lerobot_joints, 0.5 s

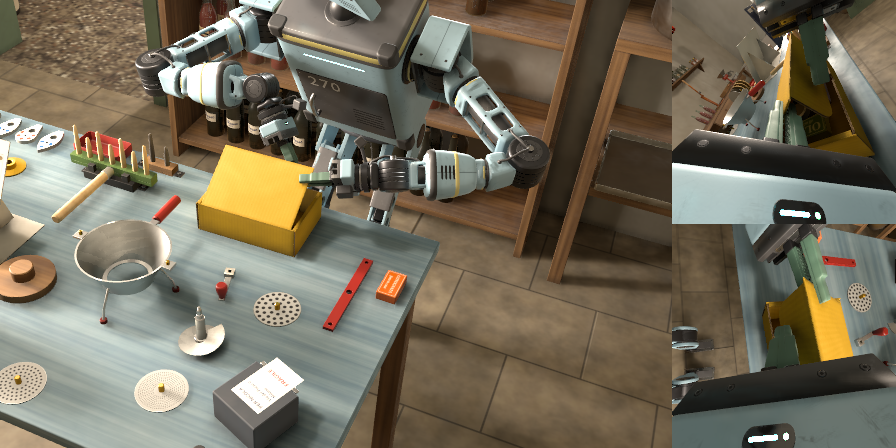R joints 106 32 -79 129 -119 63 -5, 423 31 131, 28 61 -74, 90 8 42, 0. L joints 88 61 -76 125 -62 11 -108, 470 81 145, 33 -92 -18, -54 -3 -84, 5. Torso joints 370. Base. Camera 1820 774 1265, -70 -32 -64, -44 89 5
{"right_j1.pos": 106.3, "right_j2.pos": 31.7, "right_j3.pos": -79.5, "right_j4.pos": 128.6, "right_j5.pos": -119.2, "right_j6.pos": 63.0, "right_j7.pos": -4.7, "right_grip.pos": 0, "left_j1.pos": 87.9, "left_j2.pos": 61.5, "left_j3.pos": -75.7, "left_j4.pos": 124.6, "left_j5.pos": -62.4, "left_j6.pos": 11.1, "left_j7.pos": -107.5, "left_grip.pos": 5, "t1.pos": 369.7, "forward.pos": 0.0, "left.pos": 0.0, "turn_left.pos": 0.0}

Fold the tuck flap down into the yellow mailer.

{"right_j1.pos": 104.2, "right_j2.pos": 31.5, "right_j3.pos": -81.0, "right_j4.pos": 126.8, "right_j5.pos": -121.7, "right_j6.pos": 62.0, "right_j7.pos": -5.7, "right_grip.pos": 0, "left_j1.pos": 79.6, "left_j2.pos": 61.2, "left_j3.pos": -71.0, "left_j4.pos": 125.7, "left_j5.pos": -63.7, "left_j6.pos": 8.8, "left_j7.pos": -117.2, "left_grip.pos": 0, "t1.pos": 369.7, "forward.pos": 0.0, "left.pos": 0.2, "turn_left.pos": 0.0}
